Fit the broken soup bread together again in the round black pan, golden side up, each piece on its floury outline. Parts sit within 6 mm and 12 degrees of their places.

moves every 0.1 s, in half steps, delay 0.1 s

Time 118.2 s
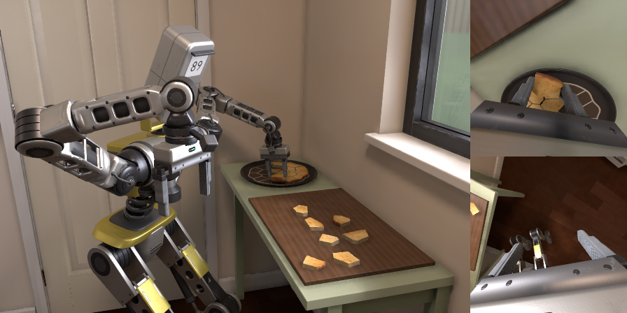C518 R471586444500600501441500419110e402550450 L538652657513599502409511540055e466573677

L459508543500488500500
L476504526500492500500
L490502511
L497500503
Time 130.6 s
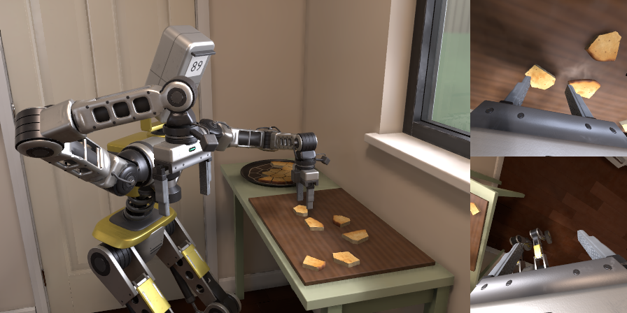C518 R471586444500600500441500419110e402550450 L556649577501600497525497403069e533612645

L530500366500506500500e550484376
L528500366500504500500e539476372
L529502364500504500500e525478367
L531502364500504500500
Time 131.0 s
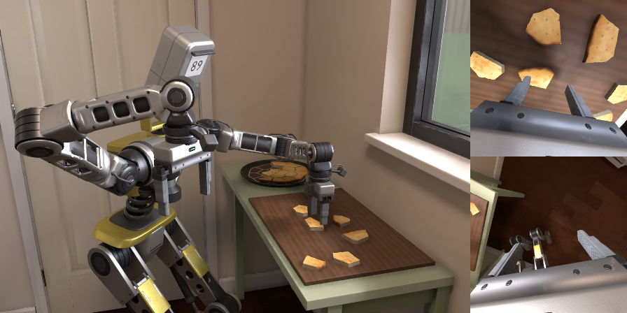C518 R471586444500600500441500419110e402549450 L562650549500600498521498402069e544610618

L530508366500506500500
L529512368500506500500
L524514383
L520512405499504497500
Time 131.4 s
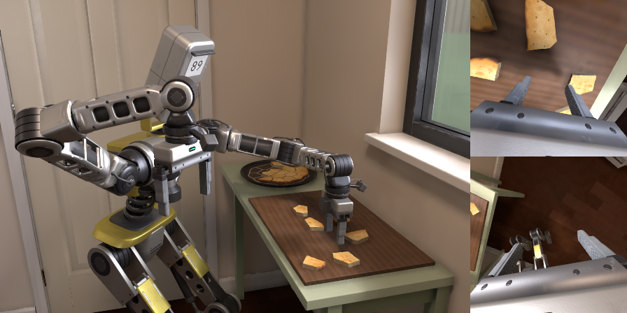C518 R471586444500600500441500419110e402549450 L568651520499600500518500402069e543606587

L516510436
L511506462498502499500
L506504483
hold
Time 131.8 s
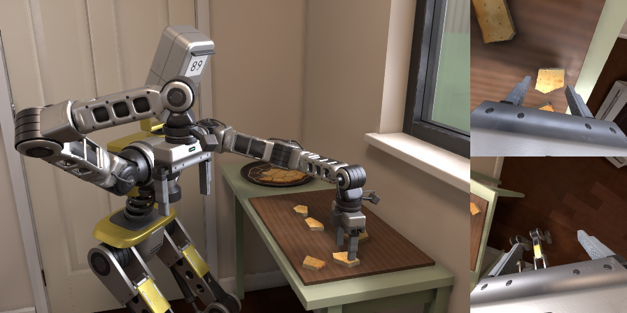C518 R471586444500600500441500419110e402549450 L571652506500600500516500401069e536602568

hold
hold
L502516501
L502528501
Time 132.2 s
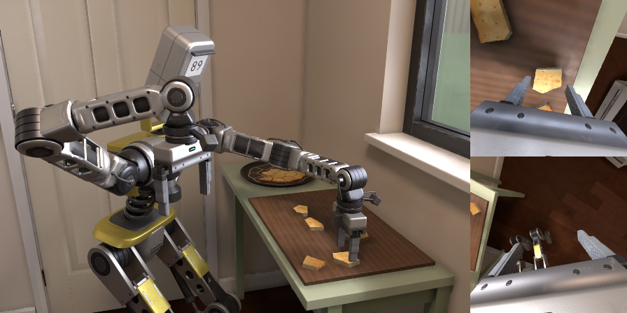C518 R471586444500600500441500419110e402549450 L571652505500600500516500401069e536602568

L500524500
L500510500
L500502500
hold
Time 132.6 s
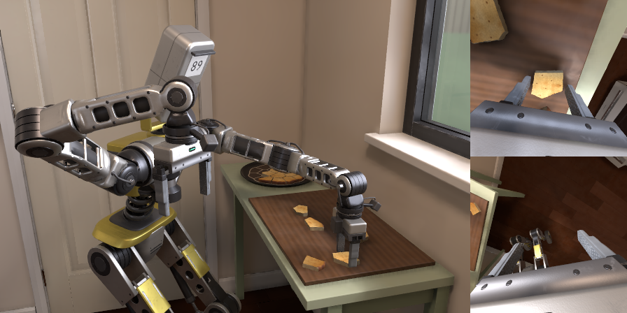C518 R471586444500600501441500419110e402549450 L572656505500600500516500401069e536604568

L500500500500500500486
hold
hold
hold
hold
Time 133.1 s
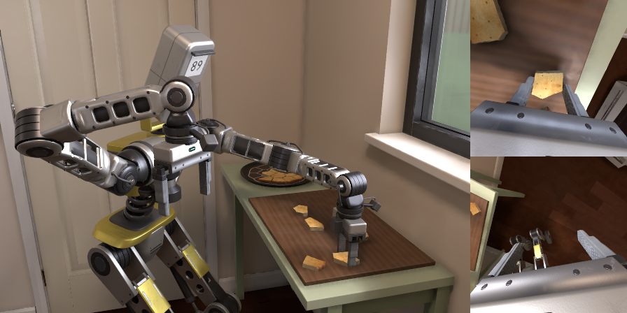C518 R471586444500600501441500419110e402549450 L572657505500600500516500401057e536604568

hold
L499482502
L499466508
L496464537500496500500
L491474569500492500500
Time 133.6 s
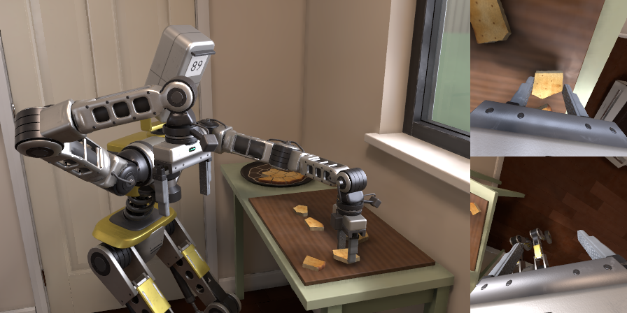C518 R471586444500600501441500419110e402549450 L572653506500600500516500401057e536602569

L486488601500490500500
L481496621500488500500
L481500633500486500500
L480502637500486500500
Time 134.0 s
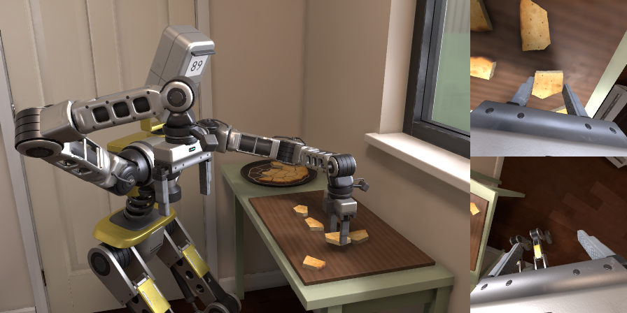C518 R471586444500600501441500419110e402550450 L569649525501600499523499403057e544606592

L478502641499486502500
L479502643499486502500
L480500641500486500500
L478502641500486500500
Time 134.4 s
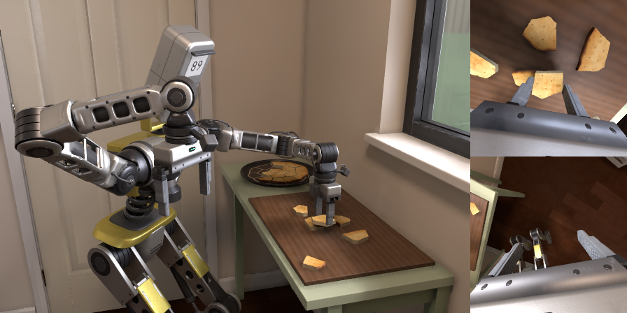C518 R471586444500600501441500419110e402550450 L565649554502600498533498405057e543609622

L478502641500486500500
L480500641499486502500
L480500641499486502500
L479500639498488499500
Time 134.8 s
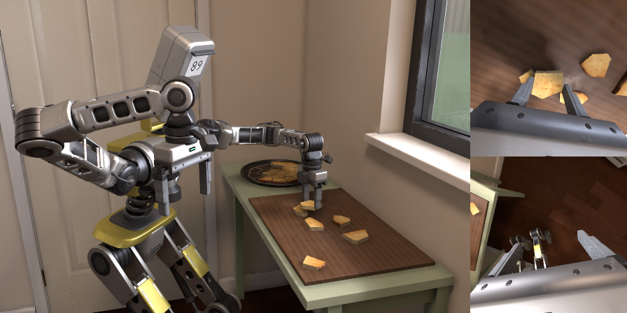C518 R471586444500600501441500419110e402550450 L560650583503600498542497409057e531604650

L479500639498488499500
L481500639500486500500
L481500639500486500500
L479500639500486500500e395434539
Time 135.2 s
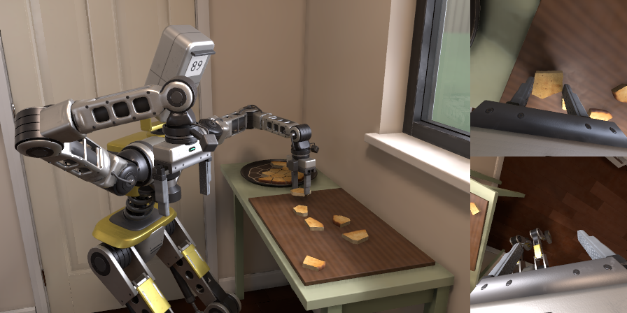C518 R471586444500600501441500419110e402549450 L556650613503600497551495414057e509591671

L480498641500486500500e399446528
L481498639498486499500e409456517
L481500639498486499500e423466509
L479500639500486500500e435476505
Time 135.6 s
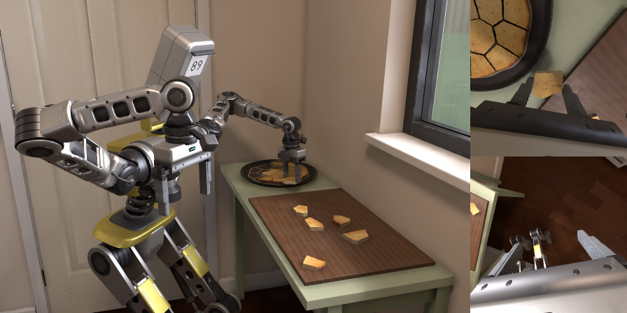C518 R471586444500600501441500419110e402549450 L552649643504600496559494419057e487578677

L479500639500486500500e446486502
L481500638498486499500e461494501
L481508638498486499500e476504502
L480516637500488500500e490512503
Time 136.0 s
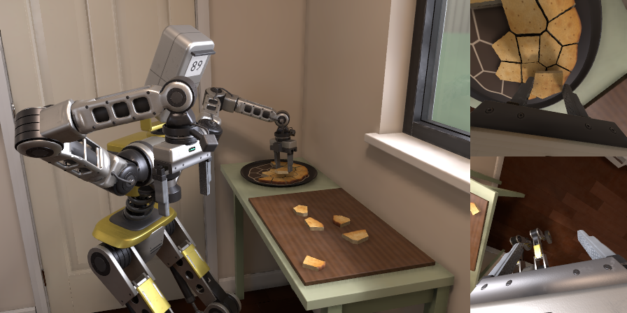C518 R471586444500600501441500419110e402550450 L548650672505600495567493426057e476575678

L482520623500488500500e501514503
L486518601500490500500e509518503
L490512571500494500500
L494506542502496501500
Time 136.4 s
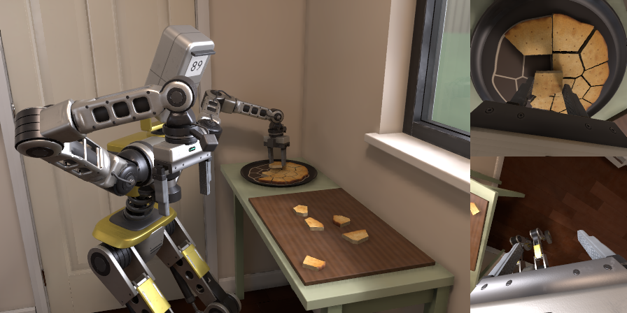C518 R471586444500600501441500419110e402549450 L544653698506600494573492433057e475578679

L497502520
hold
hold
hold
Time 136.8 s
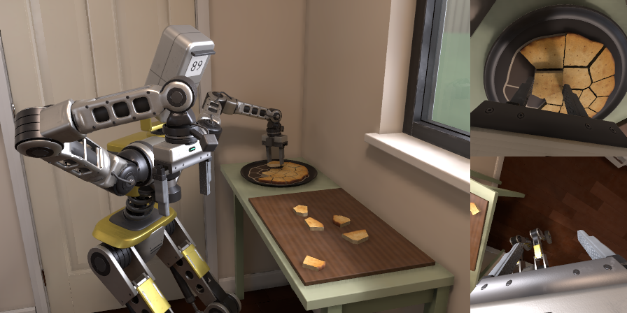C518 R471586444500600501441500419110e402549450 L543654704506600495575492434057e476579679

L501506498
L501514498
L501520498
L500518500
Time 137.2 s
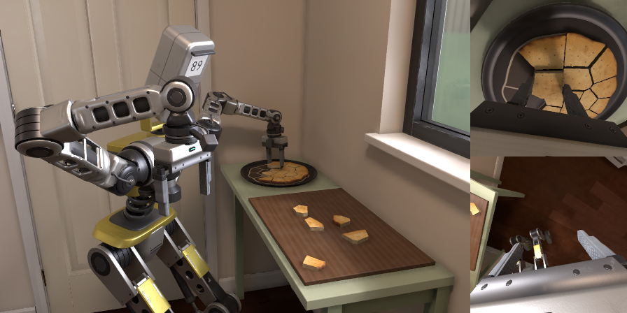C518 R471586444500600501441500419110e402549450 L543656704506600495575492434057e477580679

L500512500
L500506500
hold
L500502500500500500504
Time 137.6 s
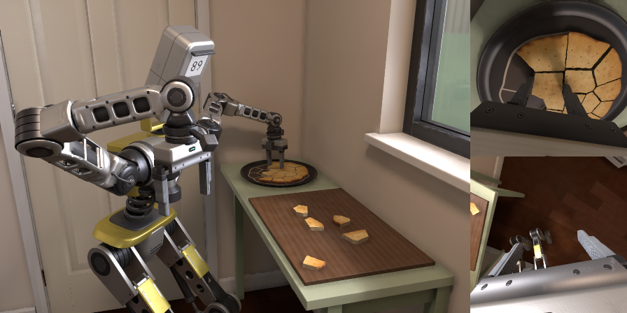C518 R471586444500600501441500419110e402549450 L543658704506600495575492434057e477580679

hold
hold
hold
L500486500
L502472494
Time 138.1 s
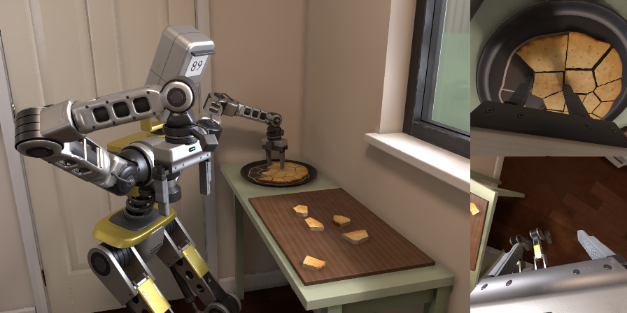C518 R471586444500600501441500419110e402549450 L543658704506600495575492434061e477580679

L507472468500502500500
L518478436500504500510
L527480406502506501500e499488497
L532480384502506501500
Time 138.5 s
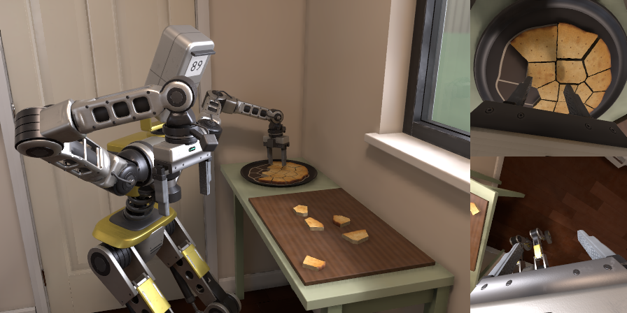C518 R471586445500600500441500419110e402549450 L545653697506600495574492433071e476577678

L535484377502506501500
L535490375499506502500
L535496375499506502500
L534498374501506503500e552520497
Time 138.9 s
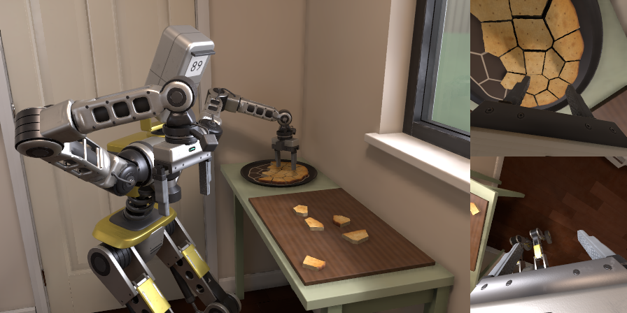C518 R471586444500600500441500419110e402550450 L552650672505600496571494429071e480575678

L535500375502506501500e561528494
L535500375500508500500e572538489
L535502377499508502500
L535500377499506502500
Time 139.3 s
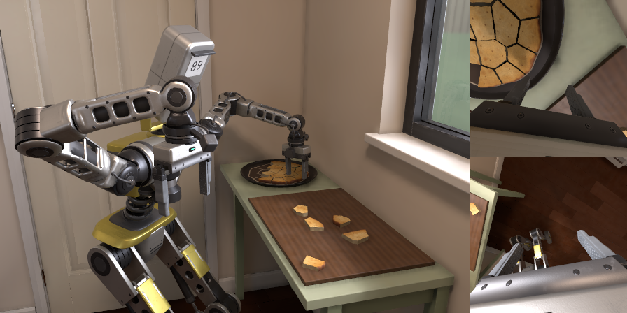C518 R471586444500600500441500419110e402550450 L559650645503600497567496426071e493581676

L535500377502506501500
L535500375502506501500
L535500375502506501500
L535500375501506503500
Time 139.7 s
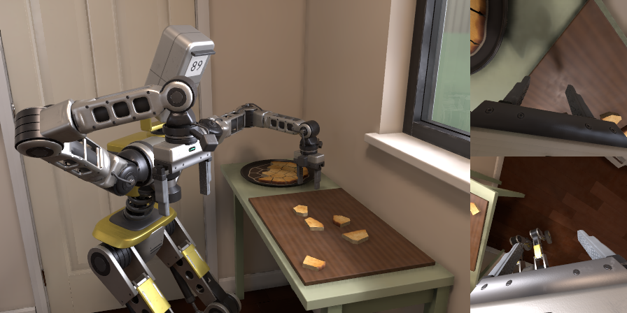C518 R471586444500600500441500419110e402549450 L567649619502600498563497423071e512593668

L535500375500506500500
L534502374500508500500
L534508374502508501500e571530395
L534512378502506501500
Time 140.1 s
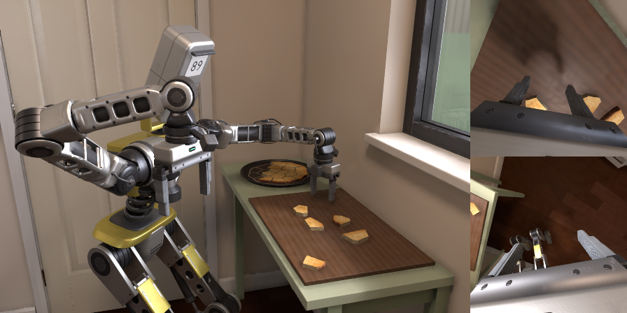C518 R471586444500600500441500419110e402549450 L574650592501600499560498420071e531605650

L529512394500506500500
L524510413500506500500
L517506440
L510502465
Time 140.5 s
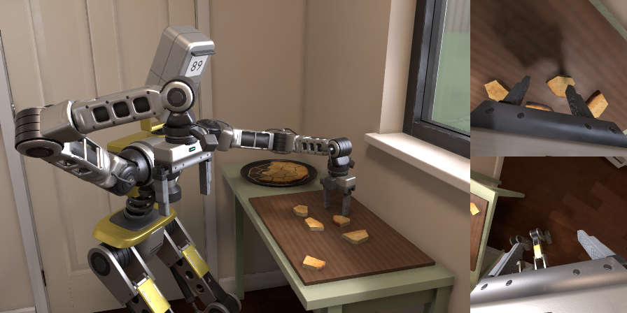C518 R471586444500600500441500419110e402549450 L580652569500600500556500417071e541609629

L505502487
L501502496
hold
hold
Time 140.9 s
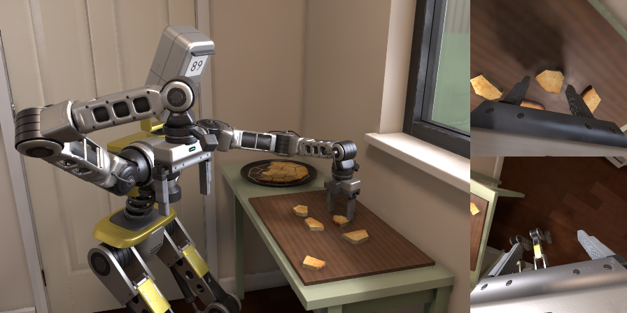C518 R471586444500600500441500419110e402549450 L582652565500600500556500417071e543609624

L499516502
L499532502499500502500
L500528500
L501512498
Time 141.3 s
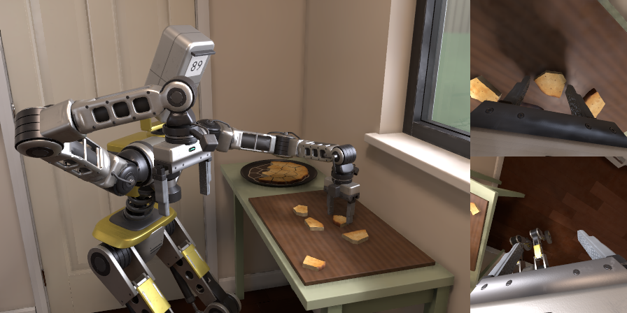C518 R471586444500600501441500419110e402550450 L582657565500600500556500417071e542610625

hold
hold
L500500500500502500486
hold
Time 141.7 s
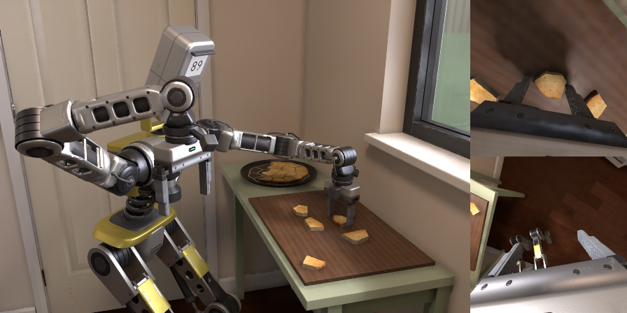C518 R471586444500600501441500419110e402550450 L582657565500600500556500417070e542611624

hold
hold
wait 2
L499482502
L495466507
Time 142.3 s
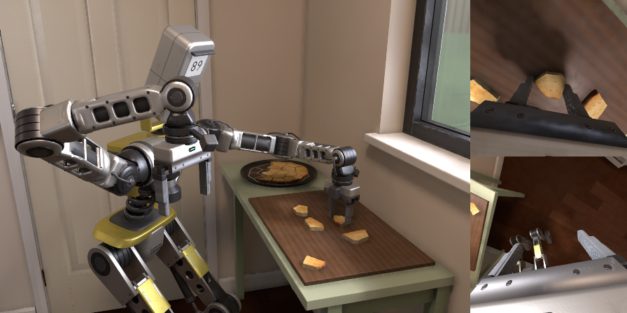C518 R471586444500600501441500419110e402550450 L582657565500600500555500417059e542611624

L482462532500498500500
L468474561
L453486592500498500500
L442496611500498500500
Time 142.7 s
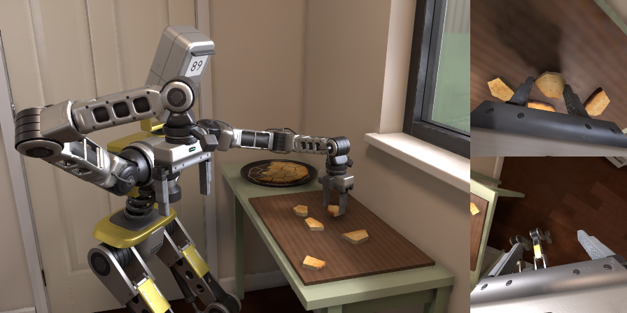C518 R471586444500600501441500419110e402550450 L577650574500600500556500417059e540608632

L436500622
L436500622499498502500
L436500622
L434500621500498500500
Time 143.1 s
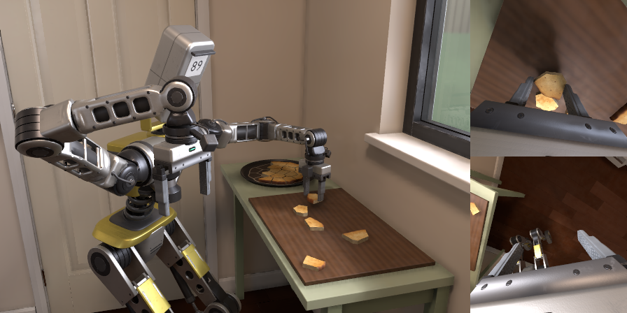C518 R471586444500600501441500419110e402550450 L564650599500600499557499418059e526603656

L434500621502498501500
L436500622501498503500
L438500622499498502500e374420545
L435500624500498500500
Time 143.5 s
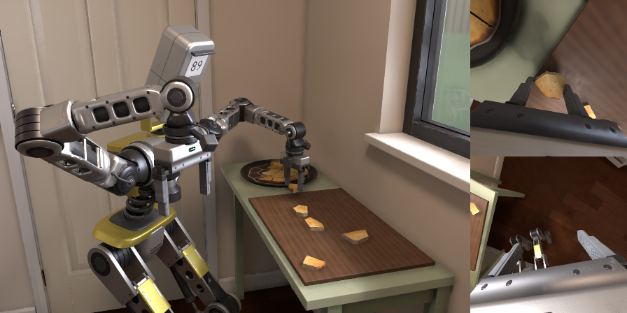C518 R471586444500600501441500419110e402550450 L550650625500600500558500419059e502586673

L436500622500496500500
L436498622
L438498622e394464495
L436500622502498501500e403480492
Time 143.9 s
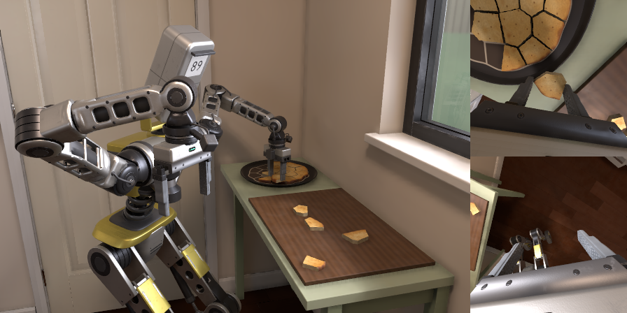C518 R471586444500600501441500419110e402550450 L536650651500600499560499420059e476572677

L436510622e419490489
L437520620502498501500e432498489
L445522604500498500500
L456518584
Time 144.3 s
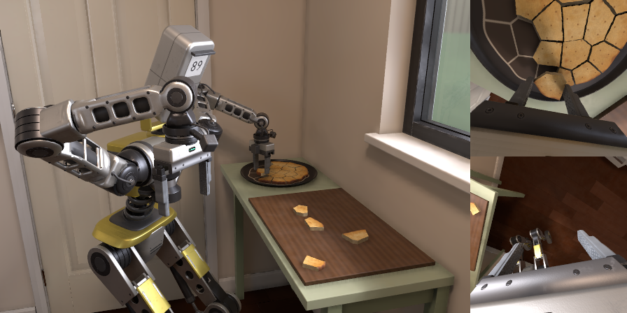C518 R471586444500600501441500419110e402550450 L523653676500600499561500421059e458569675

L471512558
L482504534
L491500514
hold
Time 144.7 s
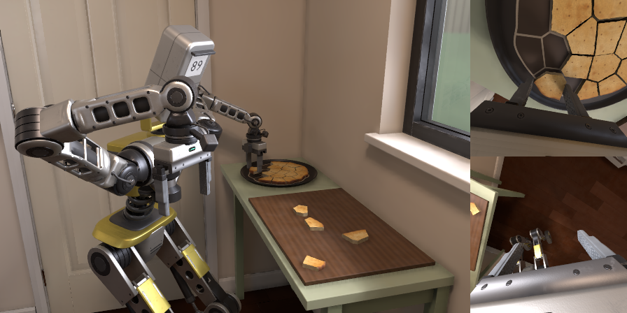C518 R471586444500600501441500419110e402549450 L517655687500600499561499421059e453570674

hold
L503508499502498501500
L503516499
L501522498
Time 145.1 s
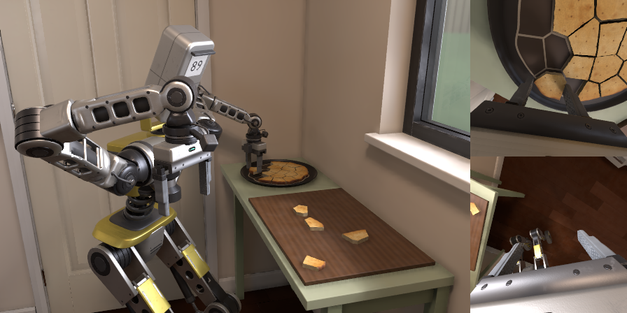C518 R471586444500600501441500419110e402549450 L517656687500600500562500421059e453570674

L500520500
L500512500
L500506500
hold
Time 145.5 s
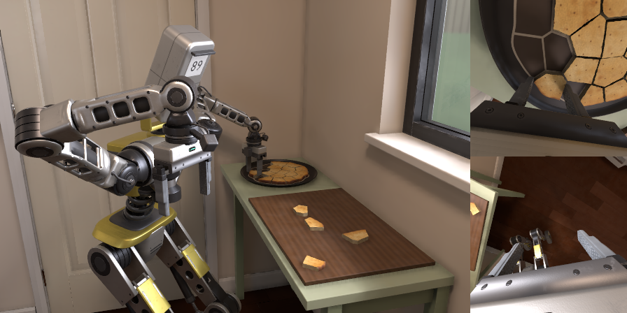C518 R471586444500600501441500419110e402549450 L517659687500600500562500421059e454571675

L500502500500500500505
hold
hold
hold
L501486498
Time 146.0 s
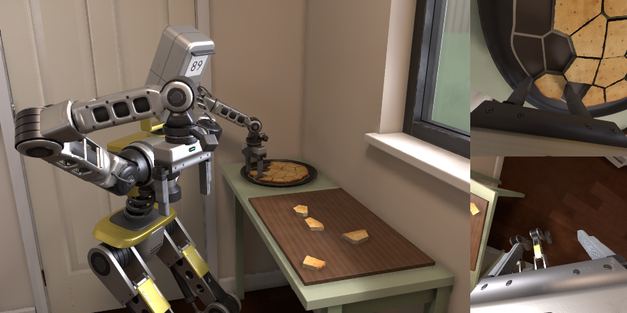C518 R471586444500600501441500419110e402549450 L517660687500600500562500421064e455571675

L505472493
L515472469500498500500e501494498
L529478440499496502503
L544480410500494500500
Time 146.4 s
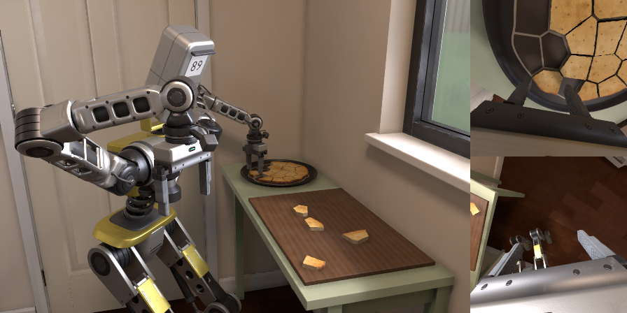C518 R471586444500600501441500419110e402549450 L519656684500600500562500422064e454570674

L552480389500492500500
L554480377500490500500e560502510
L551482374498490499500
L548488375498490499500
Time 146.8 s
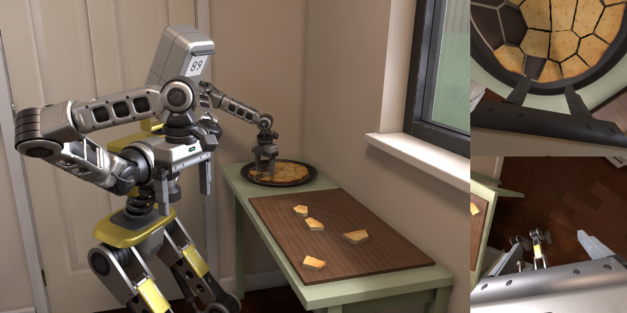C518 R471586444500600500441500419110e402549450 L529651662500600500567501425067e464568675

L546496374500490500500
L542500373500490500500
L539500372498490499500
L536500373498490499500
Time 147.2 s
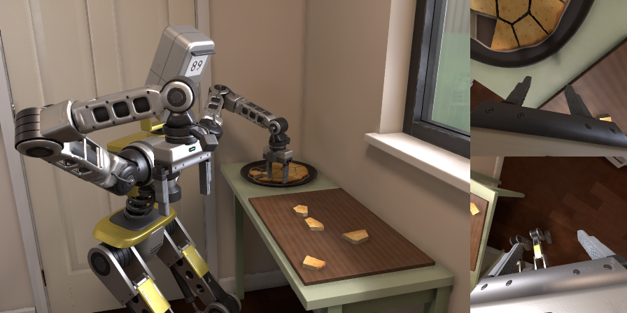C518 R471586444500600500441500419110e402549450 L539650635500600501571501430067e484573677

L534502372500490500500
L531502369500490500500
L527500368498490499500
L524500366498490499500e613590408
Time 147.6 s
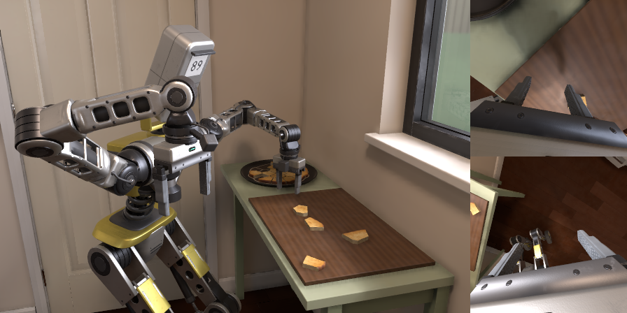C518 R471586445500600500441500419110e402549450 L546650608500600501576501435067e510591670

L522500366500490500500e604574392
L518500364500492500500e589564381
L513502365498492499500e573548377
L509502365498492499500e561524373
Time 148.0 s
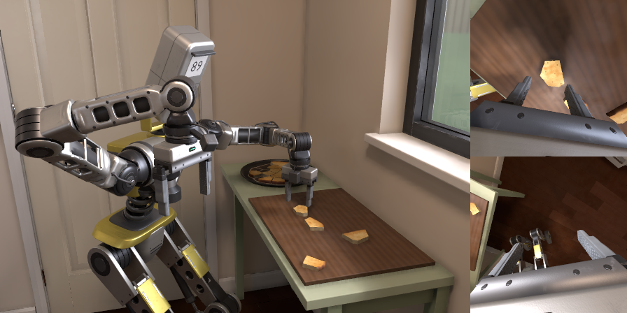C518 R471586444500600500441500419110e402549450 L551650580500600501581501441067e532608648

L507500365500492500500e551508374
L505498366500490500500e540490374
L500500367498490499500e528482376
L498500366498492499500
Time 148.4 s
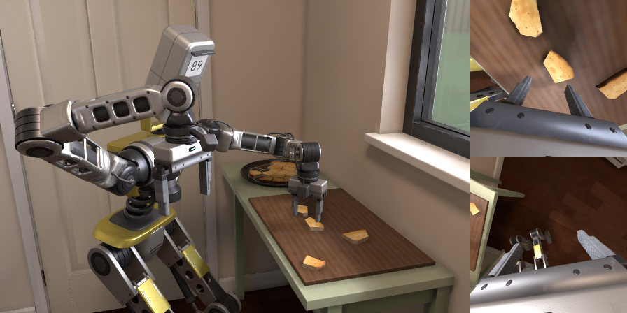C518 R471586444500600500441500419110e402549450 L552650551499600501584501447067e543610620

L496502365498492499500
L492508366498492499500
L489512369498492499500
L490514384498492499500
